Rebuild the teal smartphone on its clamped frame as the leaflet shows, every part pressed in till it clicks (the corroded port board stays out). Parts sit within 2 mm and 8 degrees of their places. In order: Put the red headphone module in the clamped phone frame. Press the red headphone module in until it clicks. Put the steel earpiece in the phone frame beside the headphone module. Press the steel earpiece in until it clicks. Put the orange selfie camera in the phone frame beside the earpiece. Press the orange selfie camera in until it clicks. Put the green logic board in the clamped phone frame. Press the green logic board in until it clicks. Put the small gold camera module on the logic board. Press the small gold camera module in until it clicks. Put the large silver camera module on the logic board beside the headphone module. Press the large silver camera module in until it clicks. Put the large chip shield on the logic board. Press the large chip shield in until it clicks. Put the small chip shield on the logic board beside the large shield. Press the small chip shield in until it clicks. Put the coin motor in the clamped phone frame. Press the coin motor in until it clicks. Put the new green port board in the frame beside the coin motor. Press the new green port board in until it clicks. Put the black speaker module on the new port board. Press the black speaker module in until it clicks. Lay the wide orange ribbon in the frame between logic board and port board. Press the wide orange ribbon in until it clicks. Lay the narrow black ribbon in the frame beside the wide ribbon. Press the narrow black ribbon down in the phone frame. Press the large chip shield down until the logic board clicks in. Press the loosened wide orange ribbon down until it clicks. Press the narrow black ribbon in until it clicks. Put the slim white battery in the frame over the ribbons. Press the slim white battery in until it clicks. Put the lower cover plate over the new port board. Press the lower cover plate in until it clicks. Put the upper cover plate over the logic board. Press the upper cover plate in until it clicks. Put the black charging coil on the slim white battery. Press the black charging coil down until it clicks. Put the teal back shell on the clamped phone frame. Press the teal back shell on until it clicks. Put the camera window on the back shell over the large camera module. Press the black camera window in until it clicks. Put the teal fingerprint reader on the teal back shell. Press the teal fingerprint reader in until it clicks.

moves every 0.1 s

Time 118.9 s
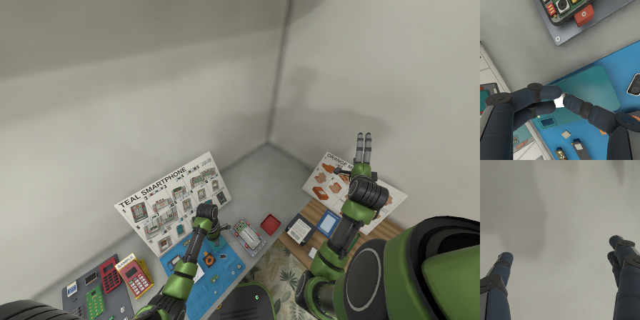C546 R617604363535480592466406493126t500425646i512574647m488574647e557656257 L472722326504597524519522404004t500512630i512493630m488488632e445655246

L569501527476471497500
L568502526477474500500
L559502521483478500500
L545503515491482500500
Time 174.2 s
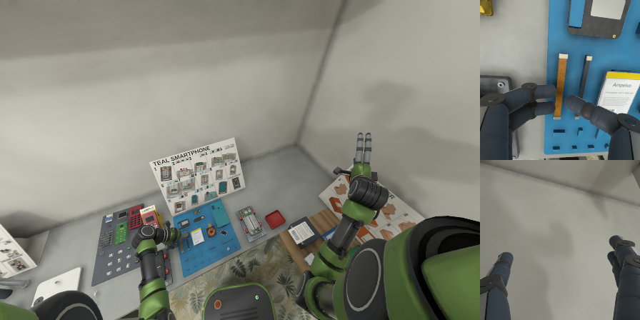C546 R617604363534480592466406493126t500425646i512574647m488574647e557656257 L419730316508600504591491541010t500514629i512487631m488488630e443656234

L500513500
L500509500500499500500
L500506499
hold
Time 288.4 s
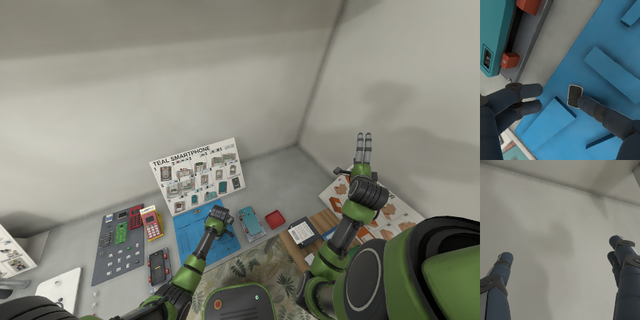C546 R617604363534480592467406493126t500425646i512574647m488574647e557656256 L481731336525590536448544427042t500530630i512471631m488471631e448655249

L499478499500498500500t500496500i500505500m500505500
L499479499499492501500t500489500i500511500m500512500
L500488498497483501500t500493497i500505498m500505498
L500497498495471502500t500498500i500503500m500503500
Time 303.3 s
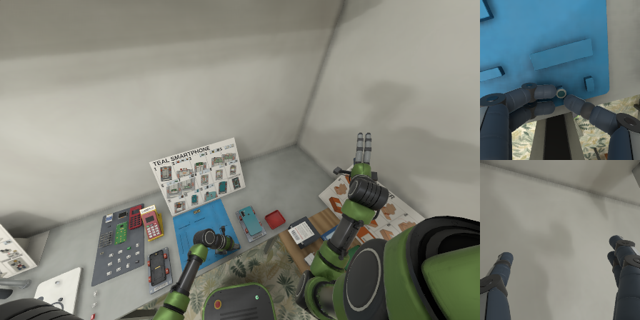C546 R617604363534480592466406493126t500425646i512574647m488574647e557656257 L484733307508600501599492509007t500513629i512488631m488488630e440656225

Lt500495500i500505500m500505500
Lt500495500i500505500m500505500
Lt500501500i500501500m500505500
Lt500498499i500502499m500500499
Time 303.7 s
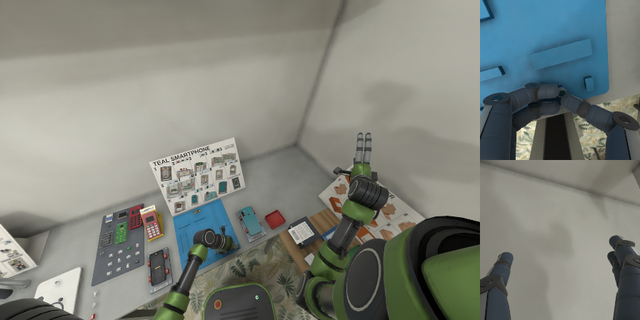C546 R617604363534480592466406493126t500425646i512574647m488574647e557656257 L484732307508600501599492509001t500510630i512490632m488494630e439656225

Lt500497498i500503498m500499499
hold
L499498499m500501500
L499496499m500501500
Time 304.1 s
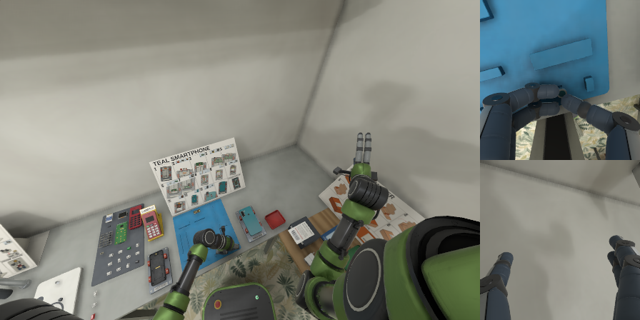C546 R617604364534480592467406493126t500425646i512574647m488574647e557656257 L484732307508600501599492509001t500510630i512490631m488493630e439656225

L499493499
L500490499
L500487499
L500487499
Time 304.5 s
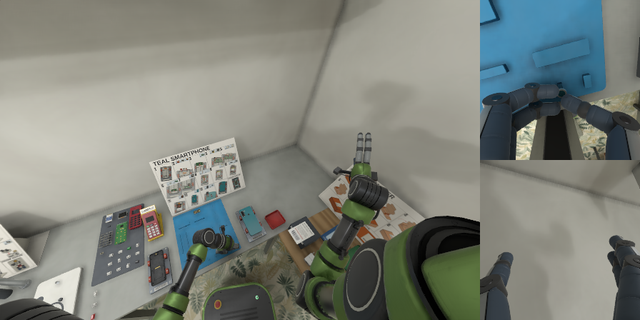C546 R617604363534480592466406493126t500425646i512574647m488574647e557656257 L484730307508600501599492509001t500510630i512490631m488494630e439655224

L500490499
hold
hold
hold
hold
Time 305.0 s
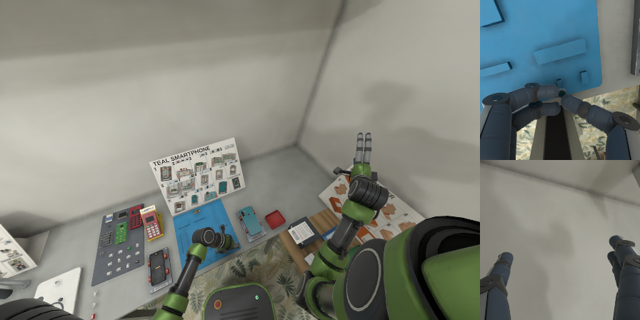C546 R617604363534480592466406493126t500425646i512574647m488574647e557656257 L484727307508600500599492509001t500510630i512490631m488494630e439655223

L506490511
L514482524
L526482541501501499500
L535490553
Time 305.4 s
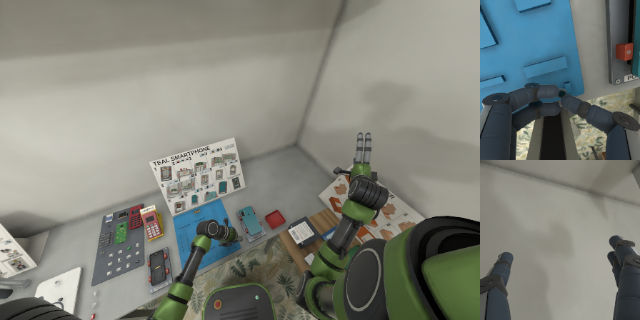C546 R617604364534480592466406493126t500425646i512574647m488574647e557656257 L489723316508600501599492508001t500510630i512490631m488494630e441656230

L540496562500501500500
L542498565500501500500
L542498565
L540498562
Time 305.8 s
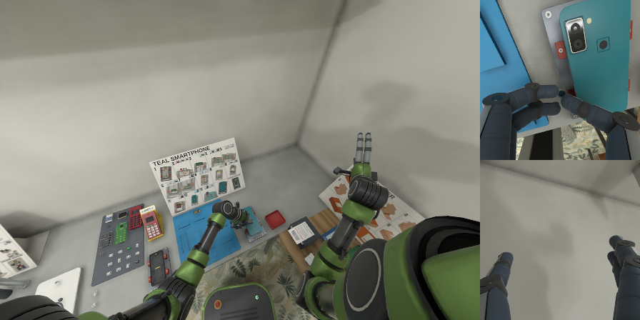C547 R617604363534481592467406493126t500425646i512574647m488574647e557656256 L504723338508600500599492507001t500510630i512490631m488494630e449654253

L533496552501501499500
L525495539
L514496523
L506497510
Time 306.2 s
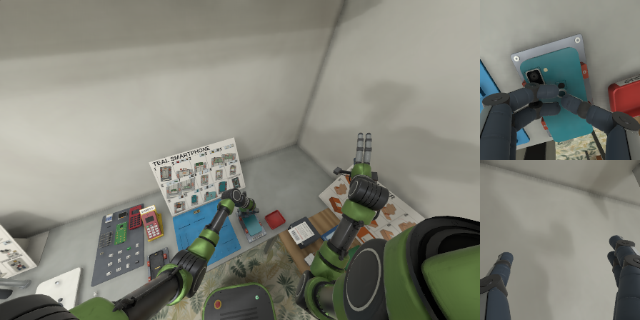C547 R617605363534481592467406493126t500425646i512574647m488574647e556656256 L512722350509600501599491506001t500510630i512490631m488494630e457648270

hold
hold
hold
hold
L499504499
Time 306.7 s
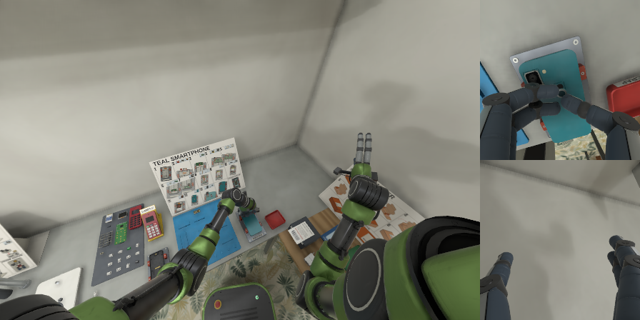C547 R617604363534480592467406493126t500425646i512574647m488574647e557656256 L512721351509600501599491506001t500510630i512490631m488494630e457647271

L499509499
L499510499i500504498
L499508499
hold
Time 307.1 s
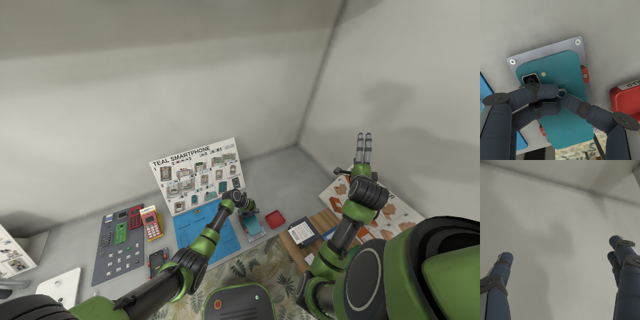C547 R617604363534480592467406493126t500425646i512574647m488574647e557656256 L512724351509600501599491506001t500510630i512490631m488494630e458647272

L499502499
hold
Lt500498499i500503498
Lt500499500i500501499
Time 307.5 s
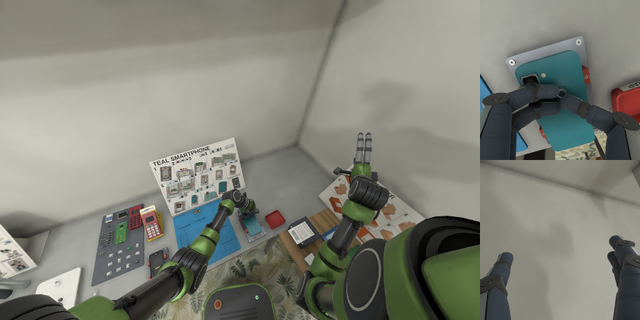C547 R617604363534480592467406493126t500425646i512574647m488574647e557656256 L512725351509600501599491506001t500510630i512490631m488494630e458647272

Lt500501500i500499500m500499500
Lt500503500i500498500m500497500
Lt500504500i500496500m500496500
Lt500504500m500495500
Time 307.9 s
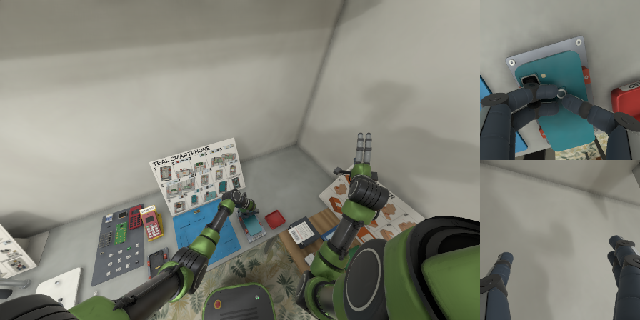C547 R617604363534480592467406493126t500425646i512574647m488574647e557656256 L512725351509600501599491506005t500512630i512489631m488492629e458647272

Li500496500m500496500
hold
Lt500502500i500496501m500497501
L499495499m500497501
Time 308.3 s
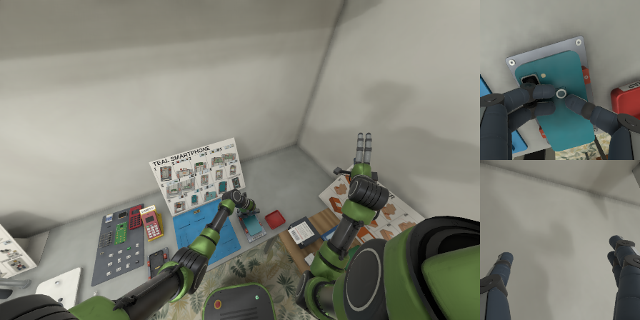C547 R617604363534480592467406493126t500425646i512574647m488574647e557656256 L512725351509600501599491506012t500515630i512485631m488487630e458647272

L499490498i500497500
L499490499i500499500
Li500501499
hold
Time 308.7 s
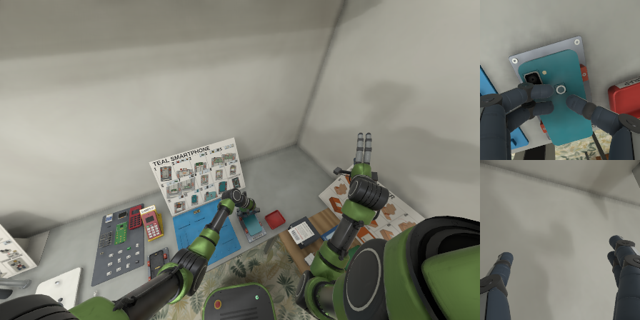C547 R617604363534480592467406493126t500425646i512574647m488574647e557656256 L512723351509600501599491506014t500516630i512484631m488486630e457647272

L500499499
Li500501500
hold
L497500500499500508500
L492500502498500520500
L490501504498500525500
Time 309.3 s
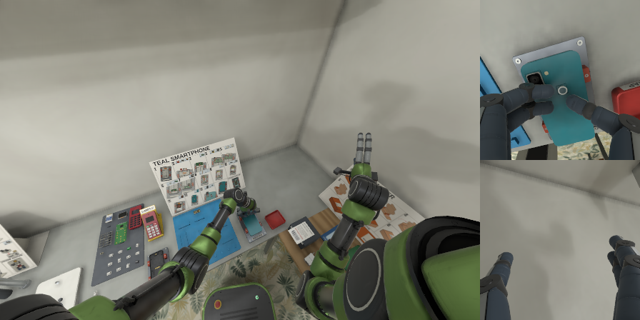C546 R617604363534480592466406493126t500425646i512574647m488574647e557656256 L511723351500600500600500506014t500516630i512485631m488486630e459646273

L492503503
L496506501
L498507499500499503500
L498507499
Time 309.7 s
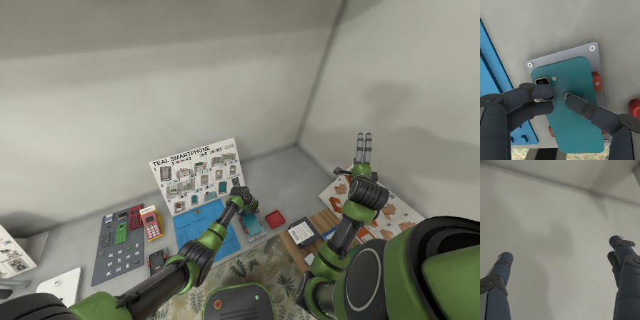C547 R617605363534480592467406493126t500425646i512574647m488574647e556656256 L509724352485599499599515506013t500515629i512485631m488486630e463644277

L498508498
L498508499t500502502
hold
L497506499t500504503
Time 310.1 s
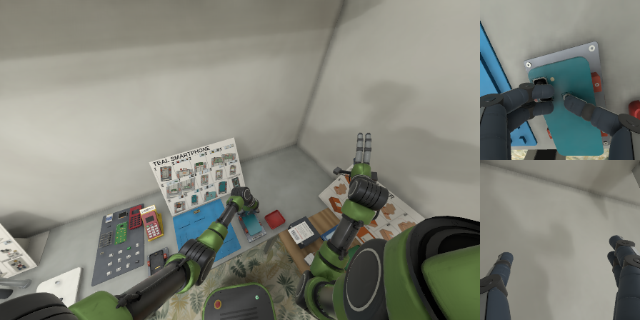C546 R617604363534480592467406492126t500425646i512574647m488574647e556656257 L509725353485599499599516507011t500513627i512485631m488486630e463643278

Lt500505504
Lt500505505
Lt500506506
L497504498
L496494498t500507506
L496484498t500512506i500496500m500495500
